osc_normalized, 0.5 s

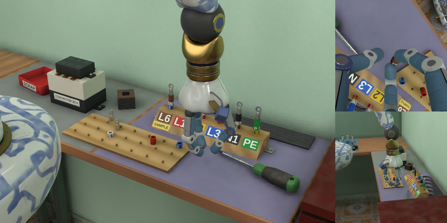R 456 -156 773, 2 -5 -100, -42 91 -6, 16, tips 0 -20 146, 12 7 147, -12 6 147. Base. Camera -151 -544 1243, 69 54 -48, 62 -78 1

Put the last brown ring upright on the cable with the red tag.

[-0.007, -0.019, 0.009, -0.418, -0.172, -0.026, 0.98, 0.000, 0.000, 0.000, 0.000, 0.000, 0.000, 0.000, 0.000, 0.000, 0.000, 0.000, 0.000]
